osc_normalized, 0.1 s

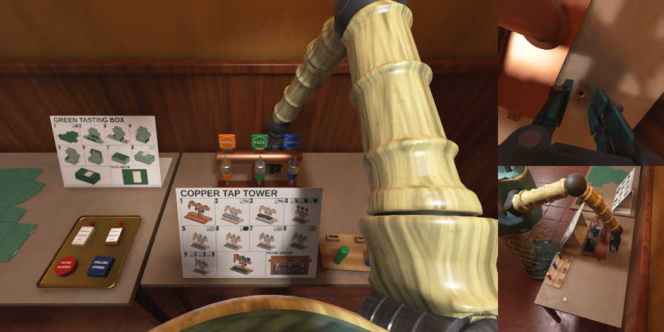R 758 -432 767, 0 1 -100, 97 -23 0, 37. Base. Camera 126 -34 1475, 66 -29 -69, -40 -92 0

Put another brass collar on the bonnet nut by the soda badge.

[0.001, 0.002, -0.023, 0.000, 0.000, 0.000, 0.35, 0.000, 0.000, 0.000]
